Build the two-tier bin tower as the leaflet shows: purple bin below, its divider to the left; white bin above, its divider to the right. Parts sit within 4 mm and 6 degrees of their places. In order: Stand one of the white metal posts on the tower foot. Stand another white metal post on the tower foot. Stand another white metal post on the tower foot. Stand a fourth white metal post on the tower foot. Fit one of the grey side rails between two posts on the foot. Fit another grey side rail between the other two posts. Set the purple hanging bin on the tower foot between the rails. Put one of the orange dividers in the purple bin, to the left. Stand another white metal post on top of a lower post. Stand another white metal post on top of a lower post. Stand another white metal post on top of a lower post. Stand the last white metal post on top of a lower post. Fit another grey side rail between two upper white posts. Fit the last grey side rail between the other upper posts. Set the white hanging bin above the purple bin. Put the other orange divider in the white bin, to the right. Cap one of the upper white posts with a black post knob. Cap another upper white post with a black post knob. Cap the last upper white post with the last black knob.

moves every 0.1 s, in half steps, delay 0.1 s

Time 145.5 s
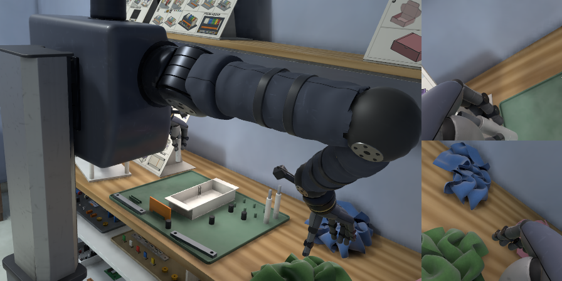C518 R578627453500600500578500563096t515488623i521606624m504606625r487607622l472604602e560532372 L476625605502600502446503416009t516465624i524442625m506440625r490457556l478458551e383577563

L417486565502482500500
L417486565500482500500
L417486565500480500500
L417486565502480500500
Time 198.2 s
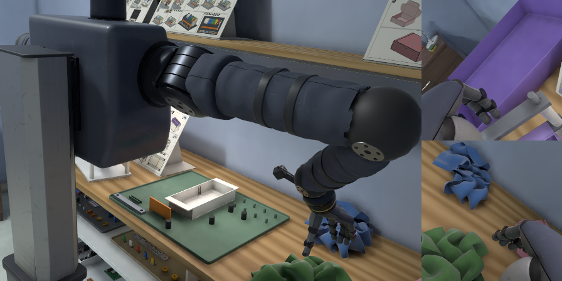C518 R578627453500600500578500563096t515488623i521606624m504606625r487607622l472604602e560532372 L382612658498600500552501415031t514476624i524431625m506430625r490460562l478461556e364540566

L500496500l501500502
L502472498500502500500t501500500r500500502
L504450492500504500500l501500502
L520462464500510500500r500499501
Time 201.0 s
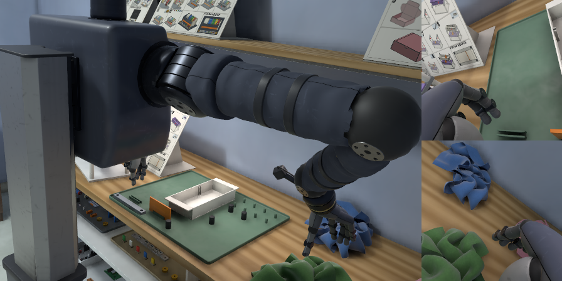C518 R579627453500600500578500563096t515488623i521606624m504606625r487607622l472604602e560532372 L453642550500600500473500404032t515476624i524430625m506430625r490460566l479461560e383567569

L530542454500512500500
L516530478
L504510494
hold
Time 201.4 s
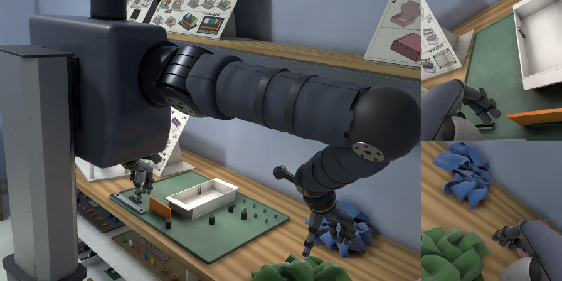C518 R579627453500600500578500563096t515488623i521606624m504606625r487607622l472604602e560532372 L457648544500600500468500405032t515476624i524430625m506430625r490460566l479461560e389574567

hold
L498524500
L498548500e508514494
L498552500e510514494
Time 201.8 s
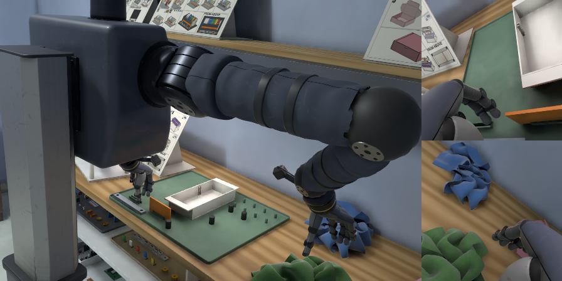C518 R578627453500600500578500563096t515488623i521606624m504606625r487607622l472604602e560532372 L457653544500600500468500405032t515476624i524430625m506430625r490460566l479461560e390575566

L500540502
L500522500
L500506500
L502500502
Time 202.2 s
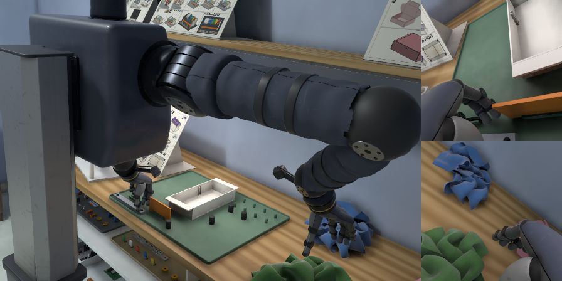C518 R578627453500600500578500563096t515488623i521606624m504606625r487607622l472604602e560531372 L457658544500600500468500405031t515476624i524430625m506430625r490460566l479461560e391577565

L504502506
L508502508t500501500
L510500512
L514500516
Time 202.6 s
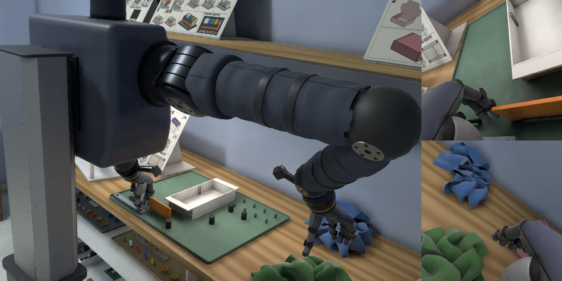C518 R578627453500600500578500563096t515488623i521606624m504606625r487607622l472604602e560531372 L458658545500600500468500405034t514479624i524430625m506430625r490460566l479461560e391577566

L516500516t502497500
L512490510
L504478502500504500500t502497500
L498472500500514500500t500499500
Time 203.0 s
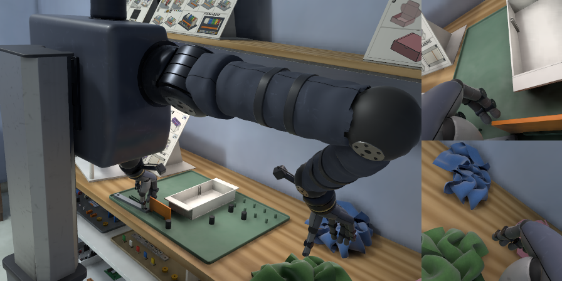C518 R579627453500600500578500563096t515488623i521606624m504606625r487607622l472604602e560531372 L461656547500600500467500406032t515476624i524430625m506430625r490460566l479461560e392576566

L496476498500524500500e482470514
L488484498500528500500e476466512
L482490500500530500500
L478498500500530500500
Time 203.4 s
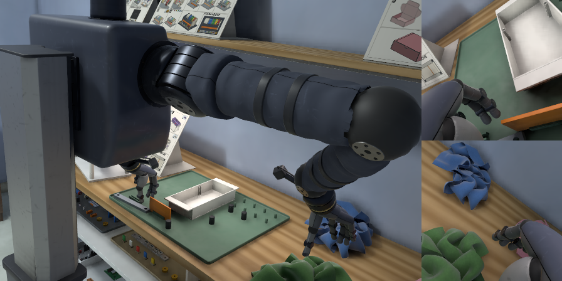C518 R579627453500600500578500563096t515488623i521606624m504606625r487607622l472604602e560531372 L459652547499600500449500414032t515476624i524430625m506430625r490460566l479461560e387569569

L480506500500528498500
L488506500500516498500
L494502500
hold
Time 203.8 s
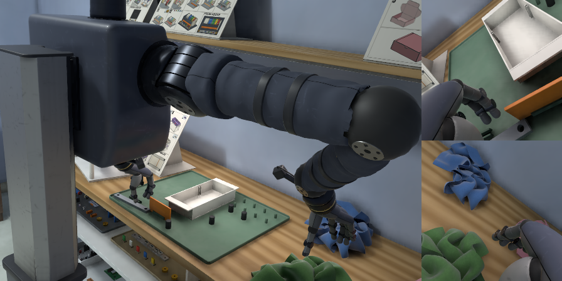C518 R578627453500600500578500563096t515488623i521606624m504606625r487607622l472604602e560531372 L456653547500600500438500421032t515476624i524430625m506430625r490460566l479461560e382566568

hold
L500520500t500498500i500503500m500503500
L498538500500498500500t500496500i499502500m500502500r500500499l500500499
L498536498t500498500i500502500m500502500r500500499l501500500
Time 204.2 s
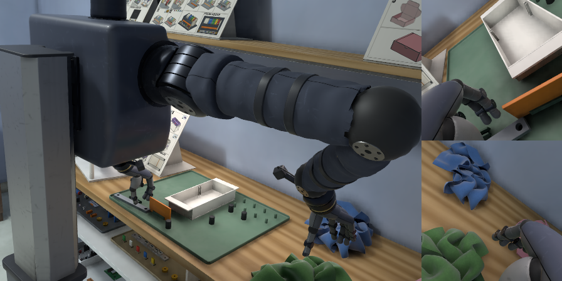C518 R578627453500600500578500563096t515488623i521606624m504606625r487607622l472604602e560531372 L456657547500600500439500421028t515475624i524432625m506432625r490460566l479461560e383568568

L500524500t500495499i500503499m500502499l500500499
L500514500t500501500i500501500m500501500r500500501l500500501
Lt500501500
hold
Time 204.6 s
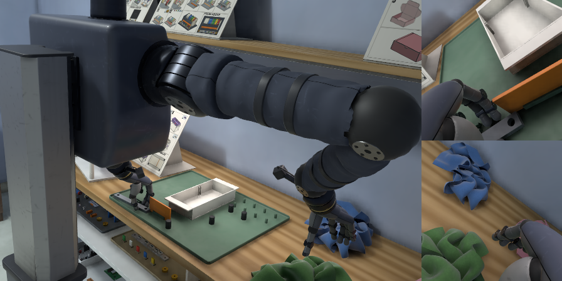C518 R578627453500600500578500563096t515488623i521606624m504606625r487607622l472604602e560531372 L456660547500600500439500421024t515472624i524433625m506433625r490460567l478461560e384570567

hold
Lt500497500i500504500m500504500
hold
Li500505500m500505500
Lt500497500i500505500m500504500
Lt500501500i500501500m501500500
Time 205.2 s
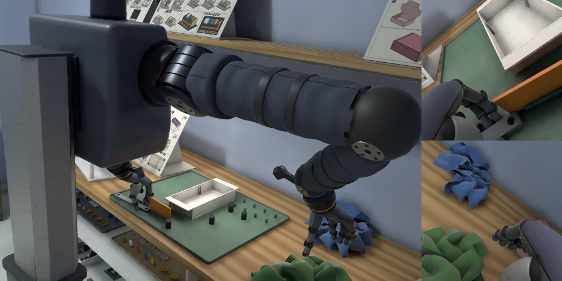C518 R579627453500600500578500563096t515488623i521606624m504606625r487607622l472604602e560531372 L456660547500600500439501421019t515470624i524436626m506438626r490460567l478461560e384570567

Lt500494499i499504499m500502499r500500498l501500498
L500486498t501487496i499506497m500505497r500500497l501500497e502490508
L500460498t502484495i499509497m499507497
L500430502500496500500i499507498m499507497r500500497l501500497
L500408504500492500500i499508498m499508497r500500497
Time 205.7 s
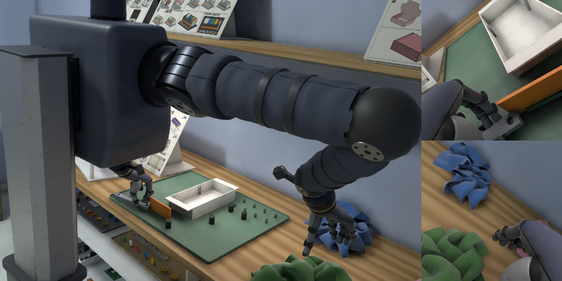C518 R579627453500600500578500563096t515488623i521606624m504606625r487607622l472604602e560532372 L456654547500600500439500420016t515468623i524438625m506438625r490460564l479461557e382566568

L498406520500484500500t501486496r500500497l501500498e480456510
L496420548500474502500r500500497l500500498e484456510
L497436572500466502500r500500497l500500498e484458508
L497444582500462500500e486458508
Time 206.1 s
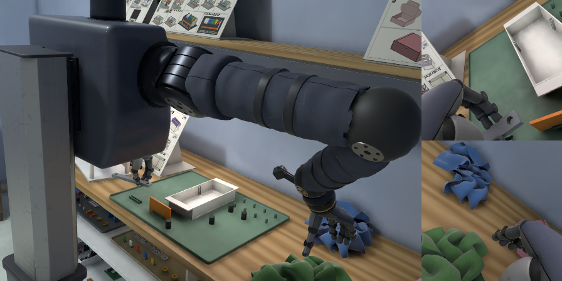C518 R578627453500600500578500563096t515488623i521606624m504606625r487607622l472604602e560532372 L455636554500600500452500412015t515468624i524438625m506438625r490460560l479461554e377556570

L495446584500462500500r500499497l500499498e486462506
L493446584500464500500
L487446584500464500500
L481446582500464500500
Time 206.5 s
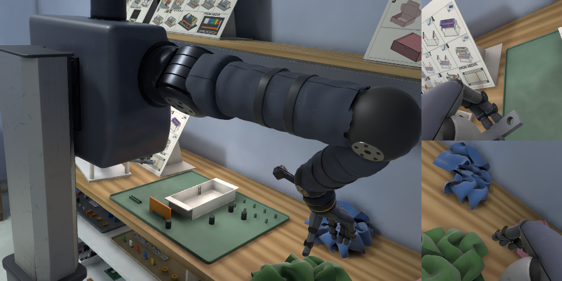C518 R578627453500600500578500563096t515488623i521606624m504606625r487607622l472604602e560532372 L454624573500600500479500402015t515468624i524438625m506438625r490459557l479460552e374549571

L471446578500464500500r499499499l500499499
L463444574500464500500
L457444570500464502500
L451446564502464502500i499507498r500498499l500499499
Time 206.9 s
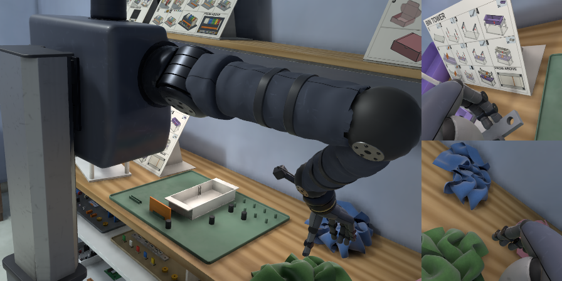C518 R579627453500600500578500563096t515488623i521606624m504606625r487607622l472604602e560532372 L447612589501600499506499400015t515468624i524438625m506438625r490459556l478459551e369543569

L443446563502462500500
L439446559500462500500
L435452557500464500500
L435460557500464502500
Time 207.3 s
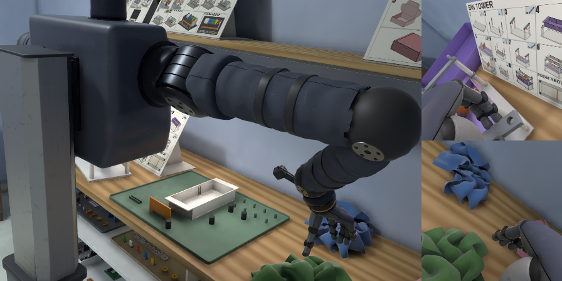C518 R578627453500600500578500563096t515488623i521606624m504606625r487607622l472604602e560532372 L434600603501600500533500406015t515468624i524438625m506438625r490457556l478458550e363538565

L446484547500468502500
L468522528500476500500
L486536514500486500500
hold
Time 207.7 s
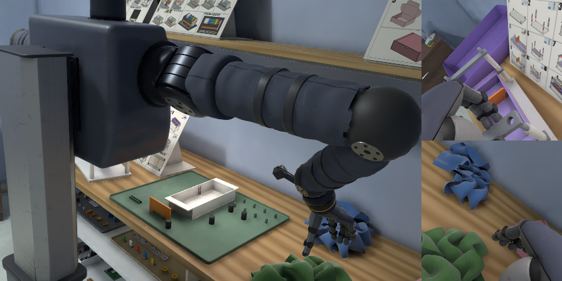C518 R578627453500600500578500563096t515488623i521606624m504606625r487607622l472604602e560532372 L424600611501600499553499415015t515468624i524438625m506438625r490457556l478458550e362538565

L500504500
hold
hold
L500496500
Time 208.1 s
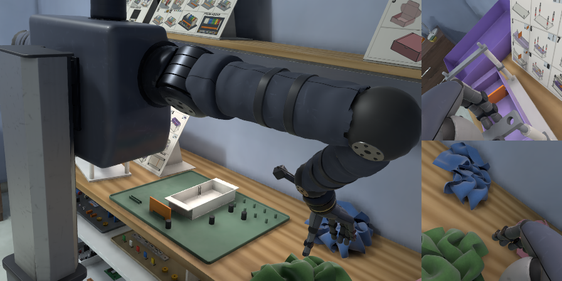C518 R578627453500600500578500563096t515488623i521606624m504606625r487607622l472604602e560532372 L424601611500600500553500415015t515468624i524438625m506438625r490457556l478458550e362538565

L500494500
hold
hold
hold
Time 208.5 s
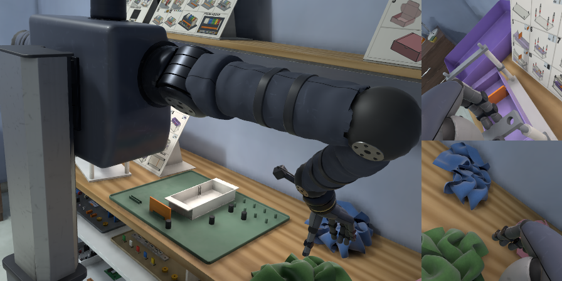C518 R578627453500600500578500563096t515488623i521606624m504606625r487607622l472604602e560532372 L424601611500600500553500415015t515468624i524438625m506438625r490457556l478458550e362538565

L502504500500500504500e510496508
L502506500498500508500
L504508500496502508500
L502508500496502506500
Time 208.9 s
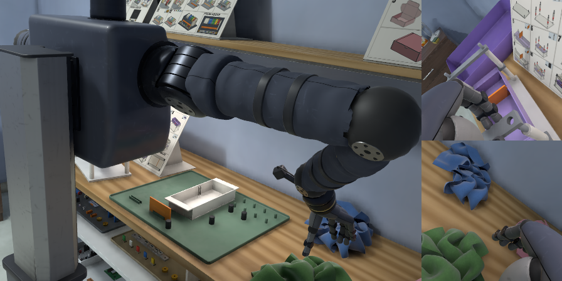C518 R579627453500600500578500563096t515488623i521606624m504606625r487607622l472604602e560532372 L425602611496600498553501415015t515468624i524438625m506438625r490457556l478458550e364538566

L500504500498500504500
hold
hold
hold
hold
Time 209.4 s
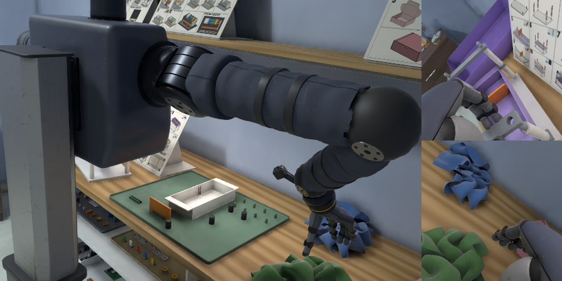C518 R578627453500600500578500563096t515488623i521606624m504606625r487607622l472604602e560532372 L425602611494600497553501415015t515468624i524438625m506438625r490457556l478458550e365538567

L500502500
L500504500500502502500
L500504500
L500504500500500500500
L500504500
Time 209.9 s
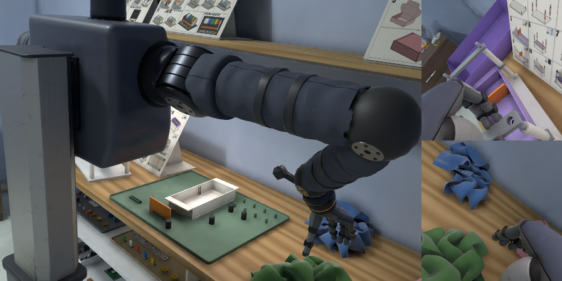C518 R578627453500600500578500563096t515488623i521606624m504606625r487607622l472604602e560532372 L425603611494600498552501415015t515468624i524438625m506438625r490457556l478458550e365539567

L500506498
hold
L500502500
hold
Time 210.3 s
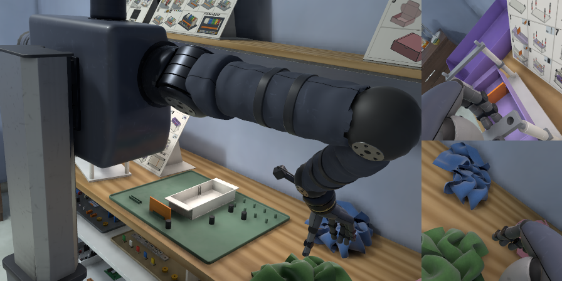C518 R578627453500600500578500563096t515488623i521606624m504606625r487607622l472604602e560532372 L425604611494600497552501415015t515468624i524438625m506438625r490457556l478458550e365539567

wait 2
L500502500
L500504500
L500508500
L500510500
L500512500
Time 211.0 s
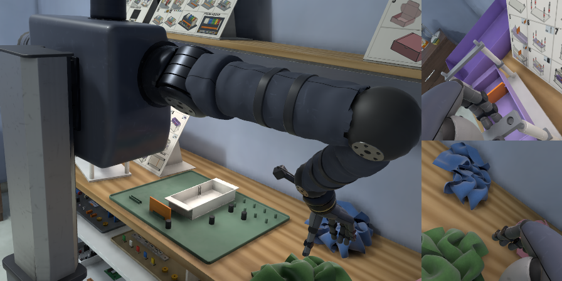C518 R578627453500600500578500563096t515488623i521606624m504606625r487607622l472604602e560532372 L425606611494600497552501415015t515468624i524438625m506438625r490457556l478458550e366539567

L500512500
L500510500
L498510500
L498512500
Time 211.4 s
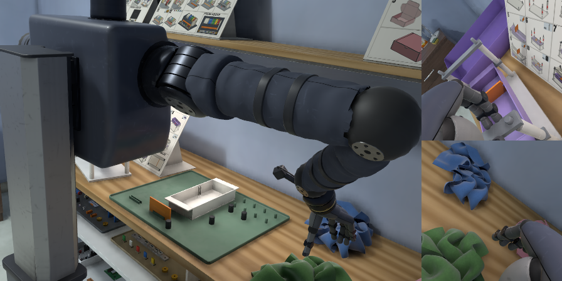C518 R578627453500600500578500563096t515488623i521606624m504606625r487607622l472604602e560532372 L425608611494600498552501415015t515468624i524438625m506438625r490457556l478458550e366540567

L500512500
L500510500
L500510498
L500510498
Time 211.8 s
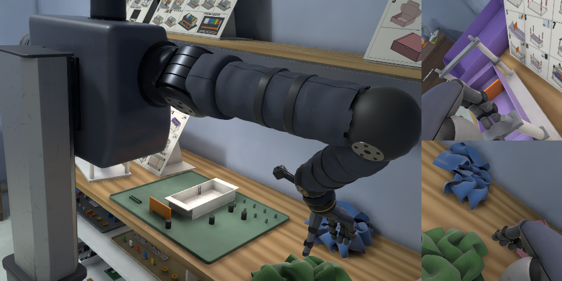C518 R578627453500600500578500563096t515488623i521606624m504606625r487607622l472604602e560532372 L424611611494600498552501415015t515468624i524438625m506438625r490457556l478458550e366541568

hold
hold
hold
Lt500490497i499505499m500505498
L500504500t500498500i500501500m500501500
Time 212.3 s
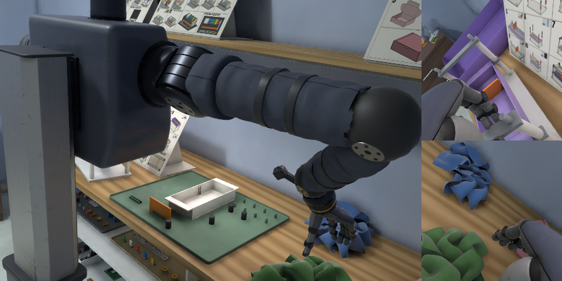C518 R578627453500600500578500563096t515488623i521606624m504606625r487607622l472604602e560532372 L425611611494600498552501415017t515469624i524438625m506438625r490457556l478458550e366541568

Lt500501500i500499500m500499500
Lt500502500i500498500m500498500
Lt500503500i500496500m500496500
Lt500505500i500494500m500494500r500500501l500500501
Lt500505500m500494500r500502504l500502504
Li500496500r500501504l501503504
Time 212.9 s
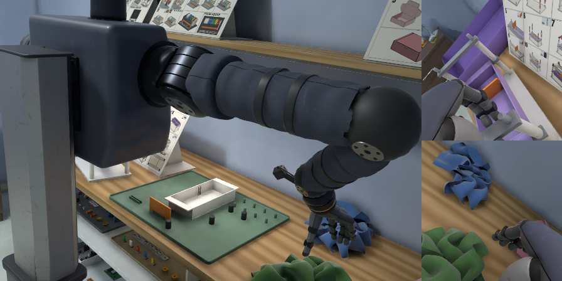C518 R578627453500600500578500563096t515488623i521606624m504606625r487607622l472604602e560532372 L425612611494600497552501415026t515473624i524432625m506432625r490457556l478458551e367541568

Lt500502500r500502506l501501503
Lr500501505l501502503
Lr500500504l501502503
Lr500500502l501501503
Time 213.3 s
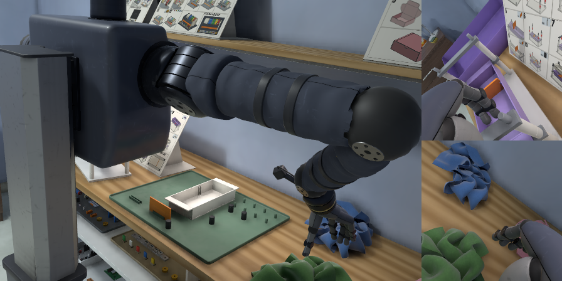C518 R578627453500600500578500563096t515488623i521606624m504606625r487607622l472604602e560532372 L425612611494600497552501415031t514476624i524430625m506430625r490460563l479461556e367541568

L500490500r500500502
L502464500t501501500
L510444494r500500502l500500501
L534446480
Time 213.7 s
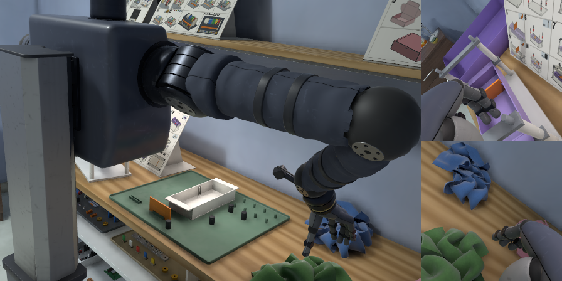C518 R578627453500600500578500563096t515488623i521606624m504606625r487607622l472604602e560532372 L425607611494600498552501415032t515476624i524430625m506430625r490459565l479462558e366539567

L560466467
L578502459l500499501
L584532457e574522535
L586544455500498500500e582526533
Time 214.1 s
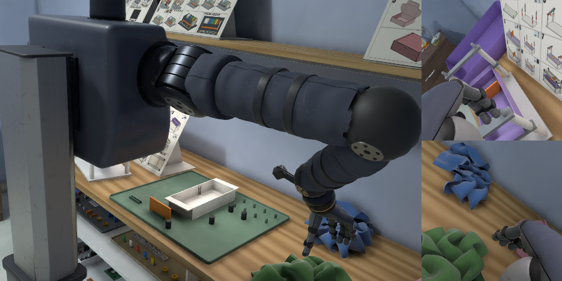C518 R578627453500600500578500563096t515488623i521606624m504606625r487607622l472604602e560532372 L438603604494600498552501415032t515477624i524430625m506430625r490459566l479461559e378543574

L584544455500496498500
L582546453500492498500
L584544455502490498500
L584544455502490498500
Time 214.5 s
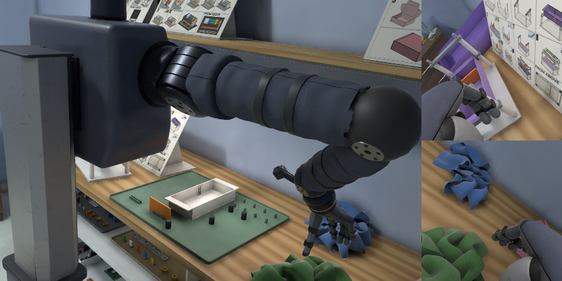C518 R578627453500600500578500563096t515488623i521606624m504606625r487607622l472604602e560532372 L457612594495600498556501417032t515477624i524430625m506430625r490459566l479461560e397551578

L584546455500488498500e594536501
L584546453500488498500
L584542455502490496500
L582544453502490496500
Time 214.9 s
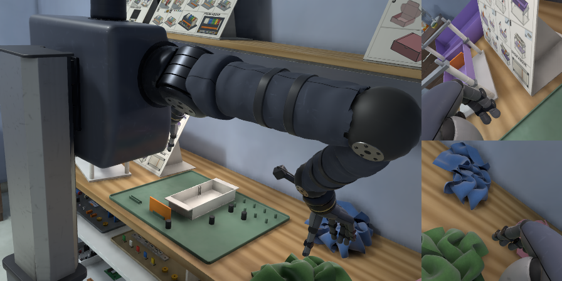C518 R579627453500600500578500563096t515488623i521606624m504606625r487607622l472604602e560532372 L475622584496600498563501422032t515477624i524430625m506430625r490459566l479461560e418560577

L582544453502488498500
L584544455502488498500e594534463
L584544455500490496500e590528459
L584544455500490496500e586528451
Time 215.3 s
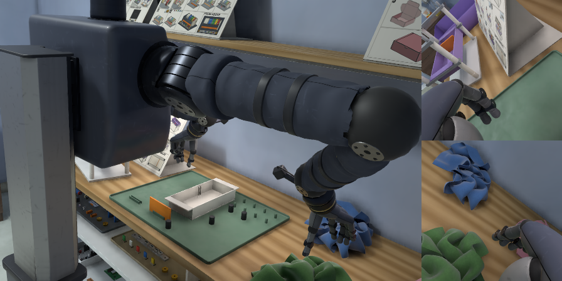C518 R579627453500600500578500563096t515488623i521606624m504606625r487607622l472604602e560531372 L493632574498600499569501428032t515477624i524430625m506430625r490459566l479461560e438568569

L576546457502490498500e579526447
L558548467502492498500
L536544480502494498500
L514524490
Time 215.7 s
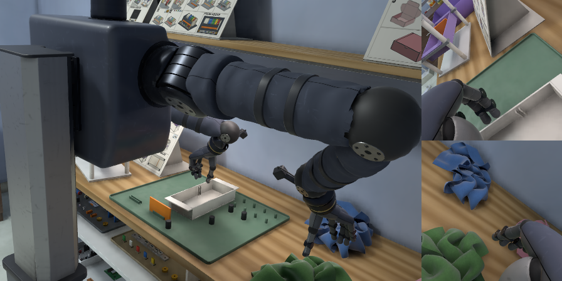C518 R579627453500600500578500563096t515488623i521606624m504606625r487607622l472604602e560532372 L508642566499600500574501433033t515477624i524430625m506430625r490459566l479461560e452573558

L502506498
hold
hold
Li500499500
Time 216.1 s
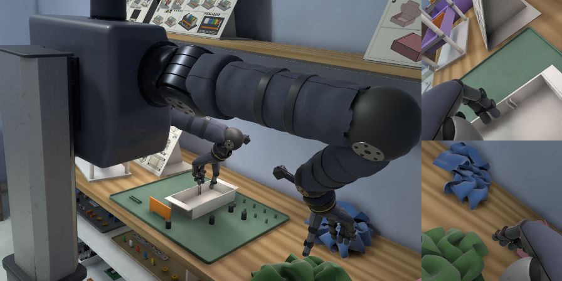C518 R578627453500600500578500563096t515488623i521606624m504606625r487607622l472604602e560532372 L509644566500600500575500434033t515477624i524430625m506430625r490459566l479461560e453574558

Lt499510502i500487500m500494501r500501502
Lt497530500i500467496m500481500r499497520l501501510
Lt500547490i498451486m499456492r496469544l498489534
Lt500547482i497456483m498451485r495426541l493452543
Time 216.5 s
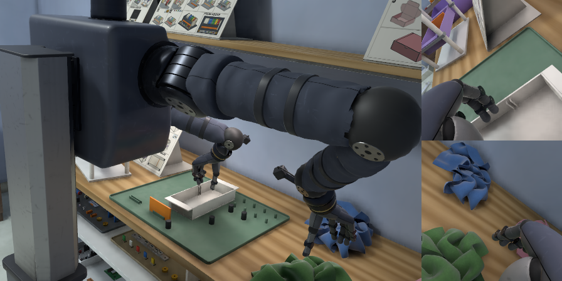C518 R579627453500600500578500563096t515488623i521606624m504606625r487607622l472604602e560532372 L509644565500600500575500434069t513496626i524407624m506417626r490460579l479462566e453574558

Lr498415516l490417515
Lt501514489i499488492l492426490
Lt501505495m500492495r502475490l497464483
Lr501493495l500491491
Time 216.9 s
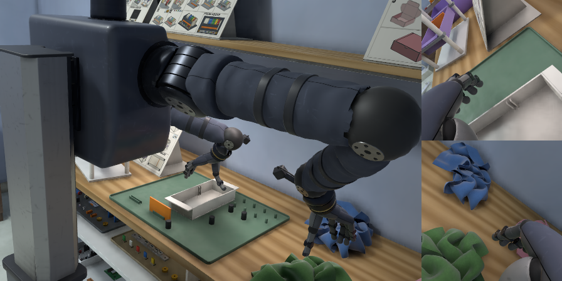C518 R579627453500600500578500563096t515488623i521606624m504606625r487607622l472604602e560532372 L509644565500600500575500433096t515535608i521371608m504374611r487373607l469381590e453574558

L500508500t500496504i500507506m500504504r501504504l502503503
L500532500t500489509i500511509m500505504r500507506l502502502
L500554500i500506505m500505504r500509508l501502502
L500554500t500497502i500505504m500505504r500505504l501502502
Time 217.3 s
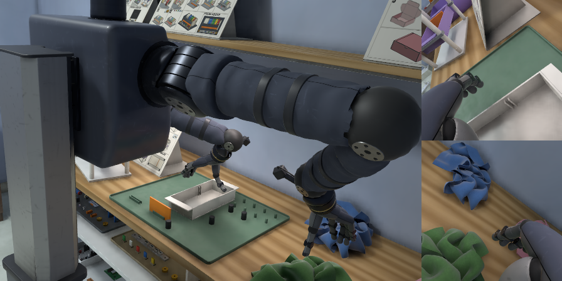C518 R578627453500600500578500563096t515488623i521606624m504606625r487607622l472604602e560532372 L509649566500600500575500434096t515529613i521378614m504376613r488376610l471381590e454576555

L500542500r500503502l501502502
Lt500501499m500504503r500501501
L500506500t500499501l500502502
Ll500501501
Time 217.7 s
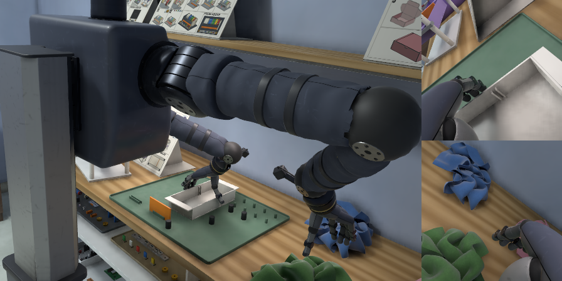C518 R579627453500600500578500563096t515488623i521606624m504606625r487607622l472604602e560532372 L509656565500600500575500433096t515528614i521381616m504380617r488380613l472383592e455578552

Lt500498501
Li500504502m500502501r500507505l500506505
Lt500499501i500506504m500505503r500506504l500503503
Lt500496503r500506504l500503503
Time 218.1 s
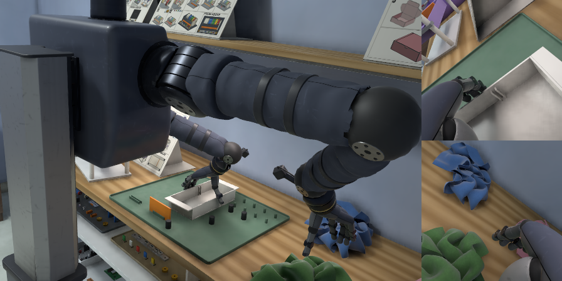C518 R579627453500600500578500563096t515488623i521606624m504606625r487607622l472604602e560532372 L509656566500600500575500433096t515525615i521383617m504382618r488383616l471387595e455579552

Lt500496503i500505503m500504503r500506503l500505504
Lt500496502i500502501m500504503r500506503
Lt500496502i500501500m500504503r500506503
Lt500496502m500505503r500505502l501507504
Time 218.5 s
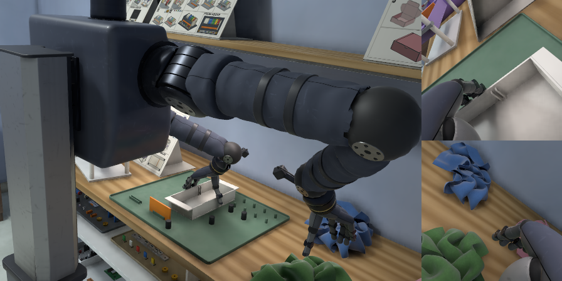C518 R578627453500600500578500563096t515488623i521606624m504606625r487607622l472604602e560532372 L509656566500600500575500434096t515521618i521387620m504387622r488391620l471392600e455579552

Lm500505503r499500500
Lt500496502i500499500m500505502l500504503
Lt500500499m500505501r500499500l500498499
Lt500493502i500502501m500502500r500501500l500499499
